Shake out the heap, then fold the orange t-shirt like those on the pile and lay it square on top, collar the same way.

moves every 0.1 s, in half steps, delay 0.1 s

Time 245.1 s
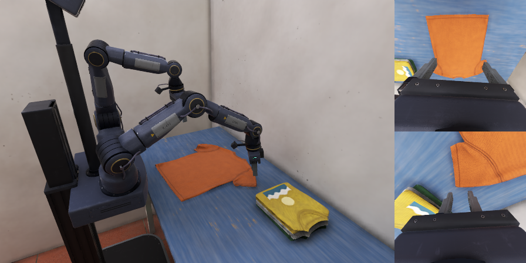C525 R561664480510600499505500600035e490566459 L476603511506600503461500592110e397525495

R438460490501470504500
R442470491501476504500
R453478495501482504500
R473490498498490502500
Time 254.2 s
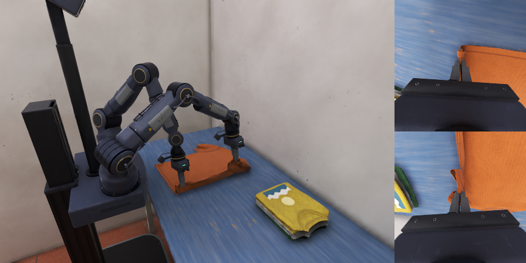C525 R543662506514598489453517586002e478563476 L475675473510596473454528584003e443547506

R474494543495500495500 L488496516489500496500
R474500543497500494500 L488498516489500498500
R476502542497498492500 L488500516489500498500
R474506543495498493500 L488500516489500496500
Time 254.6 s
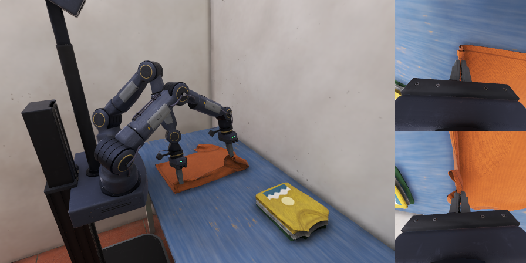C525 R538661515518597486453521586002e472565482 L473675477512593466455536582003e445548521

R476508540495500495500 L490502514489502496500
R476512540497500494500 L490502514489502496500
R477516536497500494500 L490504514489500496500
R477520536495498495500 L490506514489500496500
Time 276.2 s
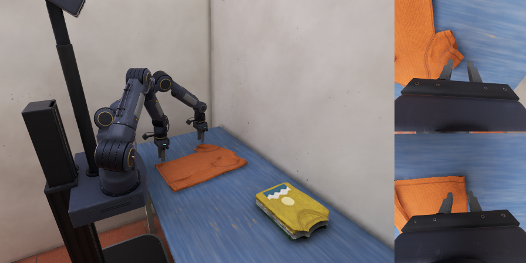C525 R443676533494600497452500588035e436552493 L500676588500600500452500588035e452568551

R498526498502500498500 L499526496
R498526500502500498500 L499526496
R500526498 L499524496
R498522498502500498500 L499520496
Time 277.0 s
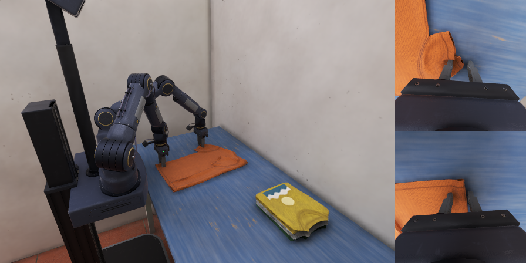C525 R442684533497600498452500588035e435558497 L500684587500600500452501588035e453573552

R500500498
R502500498500500500482 L499504496500500500483
R503500491 L502504489
R506500485 L506504485
hold
R501500494 L501504492
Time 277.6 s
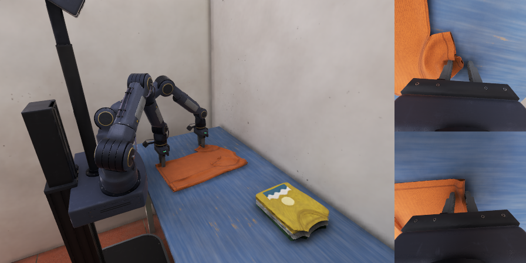C525 R443684532497600498452500588017e436557496 L501684586501600499452501588035e454573552

hold
hold
R500500498 L496504499502500502500
hold
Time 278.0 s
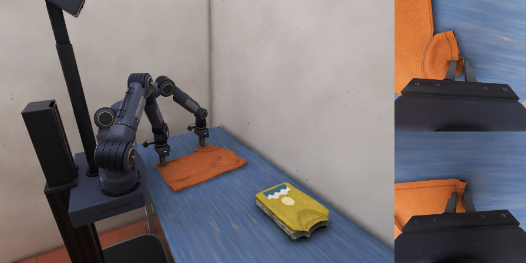C525 R443684532497600498452500588017e436557496 L502684585501600499452501588018e454573551

hold
R503500491500500500491 L499504492502500502491
R506500485500500500491 L502504486502500502491
R506500487500500500491 L502504486500500500491
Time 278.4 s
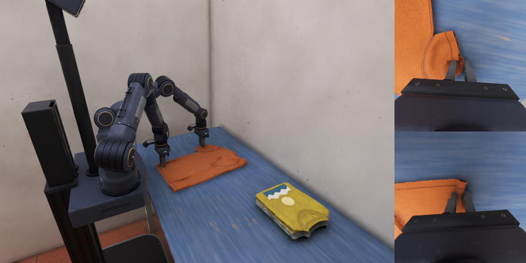C525 R444684531497600498452500588017e437557496 L502684585500600500452500588018e454573550

R503500493500500500494 L501504492500500500493
hold
hold
L498504498500500500495
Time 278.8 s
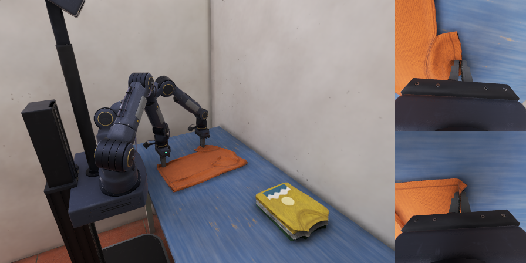C525 R444684530497600498452501588003e437556495 L502684584501600500452500588004e454573550

R498500500
hold
hold
R500496498504500501500 L497492496504500501500
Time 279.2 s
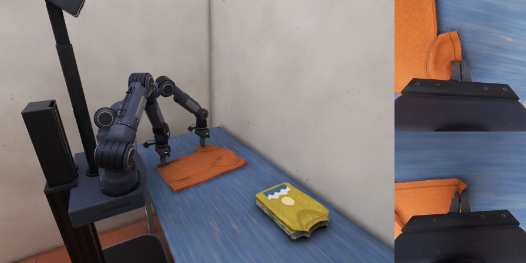C525 R444684530497600498452501588003e437557495 L503684584501600499452501588003e454573550

R500492498 L497480496
R500486498507500505500 L501466492506502501500
R499482496509500507500 L503454491508500501500
R501482494509500507500 L506450487510500500500
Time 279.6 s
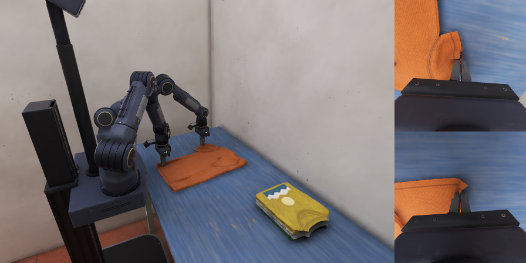C525 R444682530494600502452495588003e441554492 L503678583500600504452497588003e454568546

R503482491509500507500 L505454483510500500500
R502482489509500507500 L509456478508500501500
R504484489509500507500 L512460472509500503500
R504486489509500507500 L515462469509500503500
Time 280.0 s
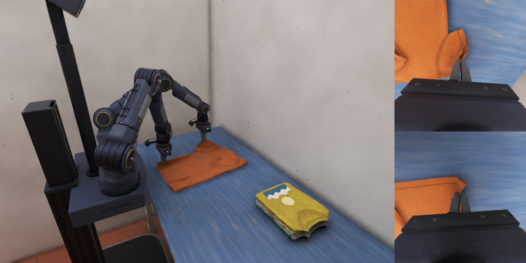C525 R445679528489599509452487587003e448551487 L505669578499599510452491587003e453562539

R506488485507500507500 L517466467508500501500e505490455
R506488485507500507500 L517468465508500501500
R506488485509500505500 L518472463508502501500
R506490485509500505500 L519476465508502501500
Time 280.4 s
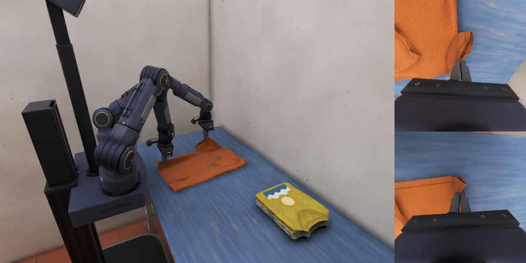C525 R447676525484598515453480586003e455549482 L509662571499599516453485587003e453560530

R506492485507498507500 L518480461508500501500
R508494485507498507500 L520484458508500501500
R508494485509500505500 L522486458508500501500
R505494483507500505500 L520488460508500501500
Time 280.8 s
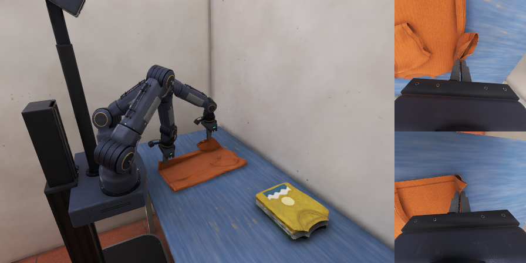C525 R449675522480596520454473584003e463548476 L513659563498598522453480586003e454560521

R506494485507500507500 L520490458508502501500
R508496485507500507500 L520494458508502501500
R508498485507500505500 L522498458508500501500
R507500483509500505500 L522502458508500501500
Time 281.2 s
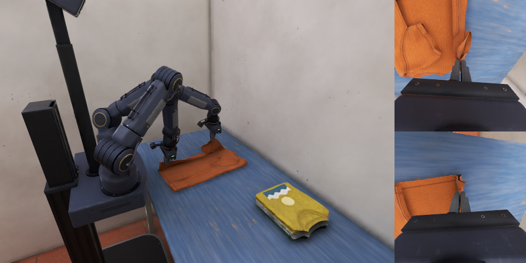C525 R450674519476594525455466583003e471549469 L518658554498596528454474585003e455563513

R505500483509498505500 L520502458506502501500
R508500485507498507500 L520504458506502501500
R506502485507500507500 L520508458508500501500
R506504485507500507500 L520512460508500501500
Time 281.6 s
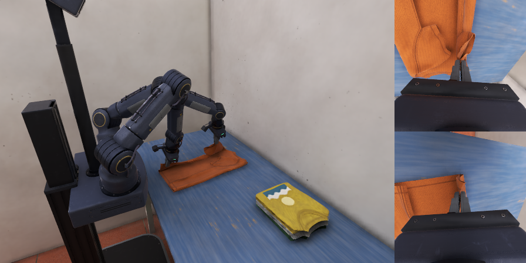C525 R452674516471591531456459580003e479552461 L523659545497594533454470584003e457568507

R506504485509500507500 L520516460508502501500
R506506485509498507500 L518520463508502501500
R506508485509498505500 L517524465508502501500
R504508487509500505500 L515526469508502501500
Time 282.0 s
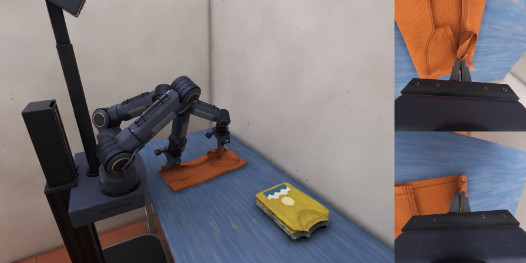C525 R454676512467587536457452577003e487558453 L528663537497592539456464582003e459576501

R504508489509500507500 L513530470508500501500
R505510491509500509500 L512534474510500500500
R503512491509498507500 L511538478510502500500
R501512494509498507500 L507540483508502501500
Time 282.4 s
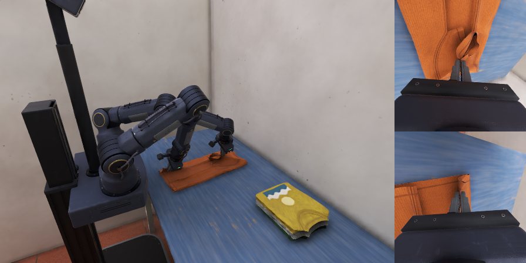C525 R455678510462583542460445573003e494565445 L531671531497589545456458580003e461586497

R501512496509500507500 L504540487508502501500
R500510498509500507500 L501534494508502501500
R498508500 L499526496506502501500
R498504500502500502500
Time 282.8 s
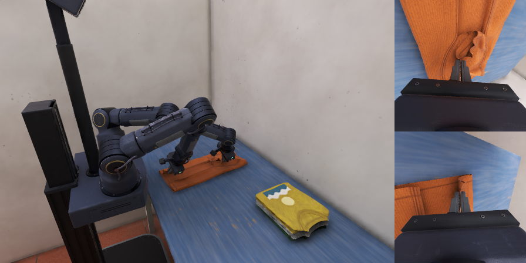C525 R455681509459578546462439569003e499573438 L532679529496586550458453578003e462595496

R498500500
L498498502
L498500500
hold
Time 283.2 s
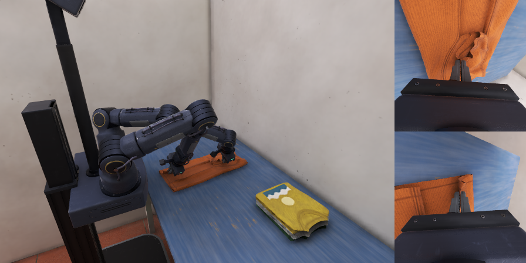C525 R455681509459578547462439569003e500574438 L532679529496586550458453578003e463596496

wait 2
L496498503
R496500503
L496496503
hold
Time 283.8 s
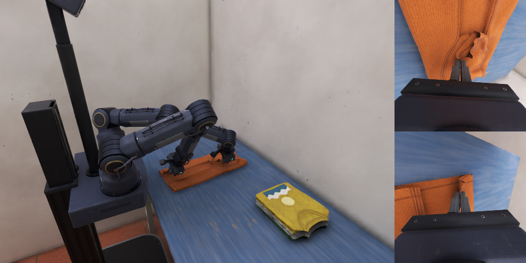C525 R455681510459578547462439569003e500574438 L532679529496587550458453578003e462595496

hold
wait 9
R499500496 L501500494498500498500
R503500493 L504500487495500497500
R501498494 L503500491495500497500
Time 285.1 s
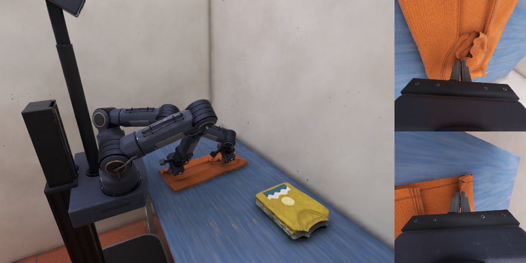C525 R455681509459578547462439569003e500574437 L532679529497587549458454578003e462595496

hold
L498498500
hold
hold
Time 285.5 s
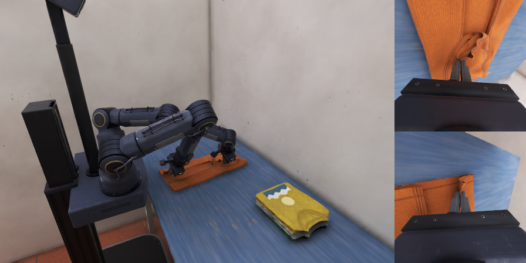C525 R456681509459578547462439569003e500574437 L533679528498588548457456579003e462595496

R498500500
R498500500500500500514 L496498501500500500514
hold
hold
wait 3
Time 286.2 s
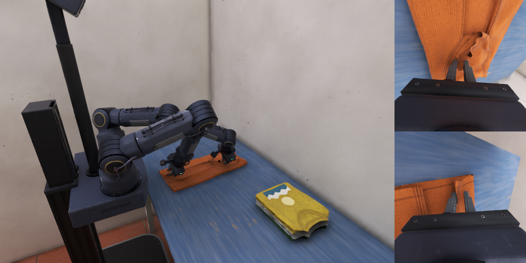C525 R456681509459578547462438569017e500574437 L533679528498588548457456579017e462595496

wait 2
R503498493 L503498493498500498500
R508498485 L507498483497500494500
R510494476 L512496474495502493500
R514492471 L515494469492502491500
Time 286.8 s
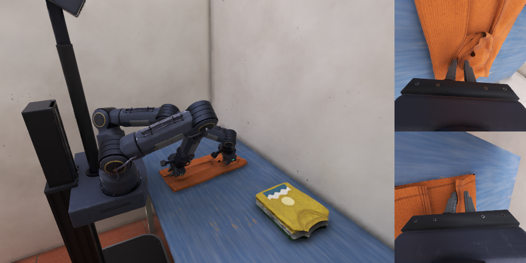C525 R457680505459578547462438569017e500573433 L534679524501589546456459580017e462595496

R515488469497500496500 L514490471490502489500
R515484469493502493500 L510486474486500490500
R514480471491502491500 L507480479484500490500
R512478476491502491500 L504478485485500492500e494472499
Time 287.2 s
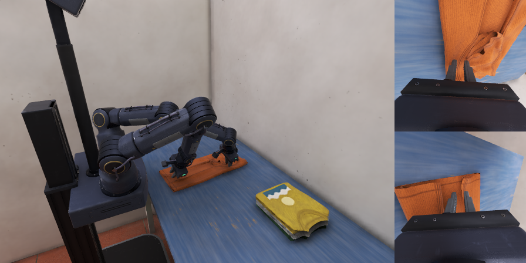C525 R461677499462581544461443572017e497566430 L537676519507592537454470584017e461590495

R509476480491502491500 L498480490489500496500e494476501
R505478483491502491500 L495480495491500497500e497476507
R504478485491500491500 L494478499492500499500e495476509
R506480485491500491500 L490478502492500499500
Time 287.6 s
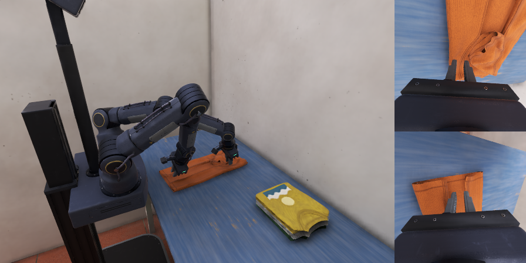C525 R463673495468586539458450576017e491556431 L537672517509595531454477586017e460584496

R506480487491500491500 L490476502494500499500
R504478487491500493500 L488476504494500499500
R502478488491500493500 L487476506494498501500
R502478488491502491500 L487476508494498501500
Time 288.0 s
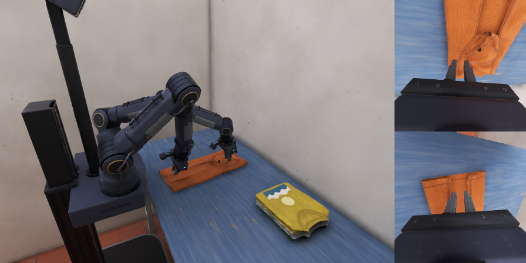C525 R465668492473590533456458579017e484547434 L535668518509596526453481586017e459578497

R504478487491502491500 L485476508492500499500
R502478489491500493500 L482476511492500499500
R502478489491500493500 L482474513494500499500
R502478489492500491500 L480476513494500501500
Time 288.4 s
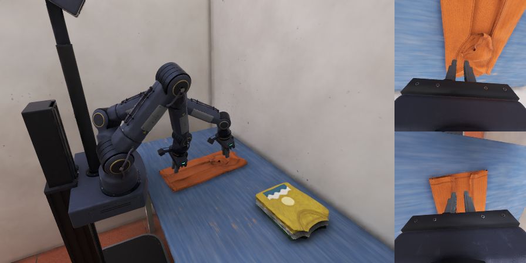C525 R466664489478594527454466582017e476540436 L532663520510597521453486587017e457570500

R502478489492502491500 L478474516492500501500
R501480492491502493500 L477474520492498499500
R501480492491500493500 L475474522494498499500
R501478492491500491500 L472474525494500501500
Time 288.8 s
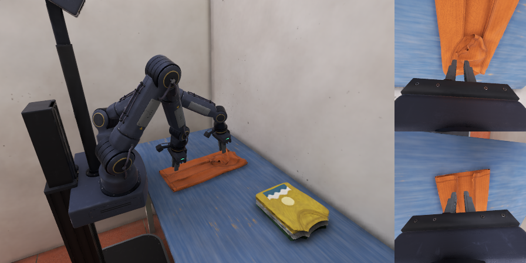C525 R467659487484596521453473584017e468534437 L528658524510598516452491587017e454562504

R498478490491500491500 L470472527494500501500
R499478492491502491500 L469470531494500499500
R499480492491502493500 L467472532494500499500
R499480494491500493500 L465470536492500501500
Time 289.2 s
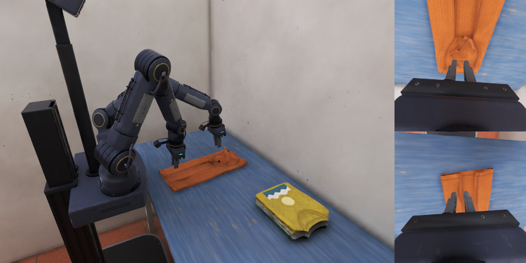C525 R467655485490598515453482586017e460530438 L521652530510599511453495588017e449554510

R499480494491500491500 L464470540492498501500
R497478494491500491500 L462470542494498499500
R495482497493500493500 L465476536496500499500
R497488496495502497500 L474482524496500501500
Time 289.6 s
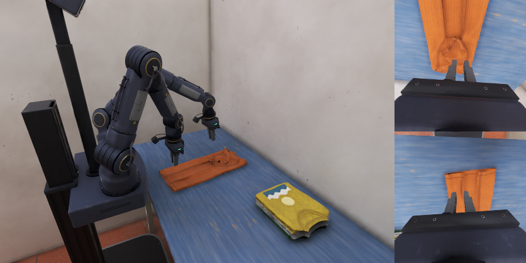C525 R467651484495599509452490587017e454527438 L514646538510599506452499588017e444547517

R498494498498500498500 L486490514
hold
hold
hold
hold
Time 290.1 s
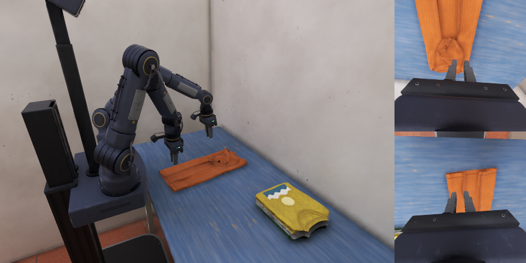C525 R466650484496600508452491587017e453527438 L513645540510599505452500588017e443545519

R499500496500492498519 L484500503500508500520
R503500493498484498500 L467502507500518502500
R503500491497474496500 L449504512500528502500
R504502489499466496500 L437506512498534502500
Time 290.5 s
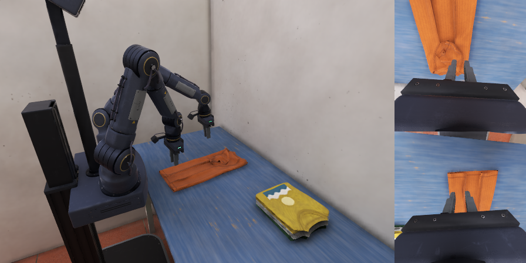C525 R467650483496600506442493581036e454527438 L507646542509599504463499593032e439542521

R504504487499462496500 L433506511499536504500e469474523
R506506487499462496500 L434508506501538504500
R504508487499462494500 L436510502501538504500
R502508489499462494500 L435512498499538504500
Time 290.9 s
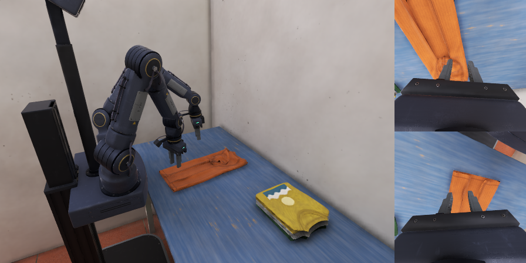C525 R469652480498600505422495562036e456527437 L493648543507600502490499600037e432537527

R503510491497462494500 L436514494499538504500
R503510491497464496500 L440514489501538504500
R501510494499462496500 L441514485501538504500
R499512496499462496500 L442516481499536504500
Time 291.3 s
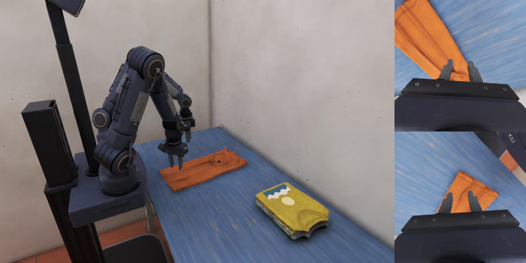C525 R469654478500600503407499537036e458529437 L480651541505600500519499598037e427533531

R498514498499462496500 L444518477498538502500
R498514500502462498500 L443518475500538498500
R496516499502462500500 L444520468500538498500
R496518499502462500500 L448522466500538498500
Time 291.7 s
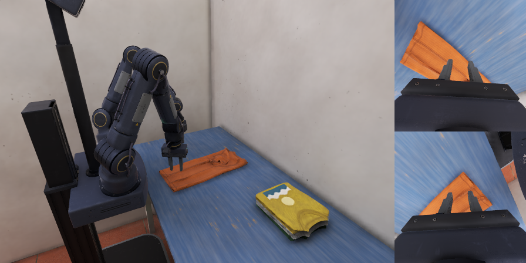C525 R469658478500600504400500509036e461530438 L468655536505600498546500589037e423531534

R496522499502462498500 L449526462500538498500
R494524499502462498500 L449528458500538498500
R494524499502464500500 L452528455500538498500
R492526499502464500500 L454530451500536498500
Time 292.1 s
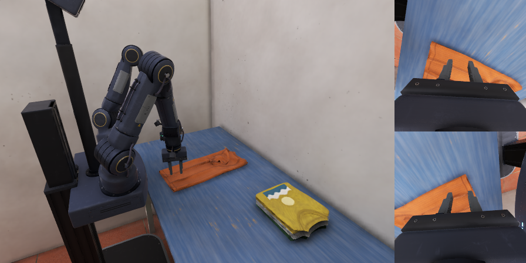C525 R468663478500600505402501481036e466534441 L458662527505600496569499572037e423531533

R492528499502462500500 L453532447500536500500
R492530499502462500500 L453534445500536500500
R494524499502470500500 L464526451498530498500
R494518499502480500500 L474520464498522498500
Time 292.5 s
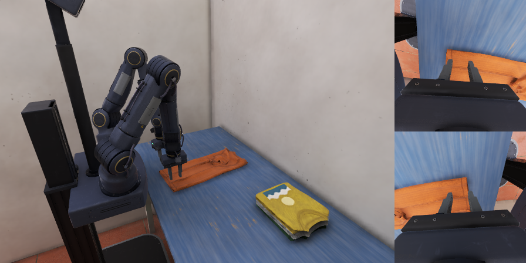C525 R467669478498600506410501456036e470537446 L449668516505600495585498552037e429534526

R496508499502490500500 L485510480500512500500
L495502493500504500500
R498498500500500498500
hold
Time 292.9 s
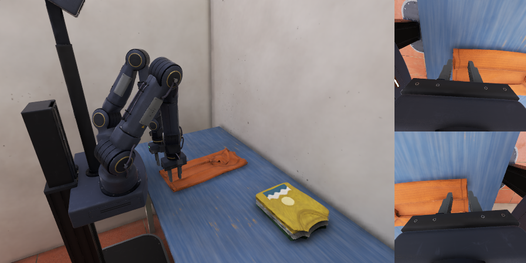C525 R467670478498600507412502452036e470538447 L447670514505600494588498548037e430535524

R498500500500500500500
hold
hold
hold
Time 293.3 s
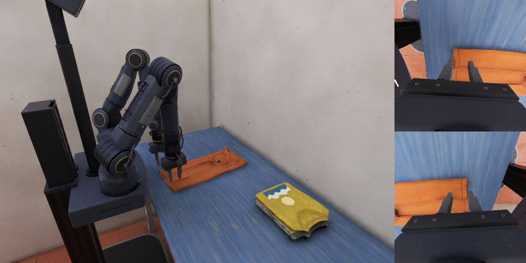C525 R467670478498600507412502452036e470538447 L447670514505600494588499548037e430535524

hold
L498500500
hold
hold
L500500498
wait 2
R498506498 L498506498
R497514496500500498500 L496514499502500500500
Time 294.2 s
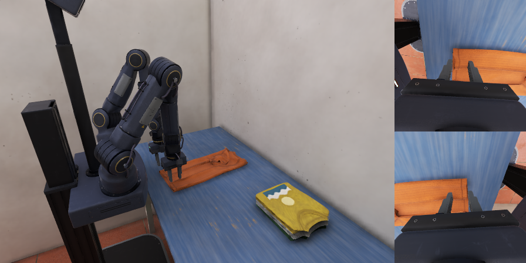C525 R467670478498600507412502452036e470538448 L447670513505600494588498548037e431535524

R495522497 L496524499
R496528499498500498500 L495528497502500500500
R496532499498500498500 L495532497502500500500
R493532497 L495532495504500499500
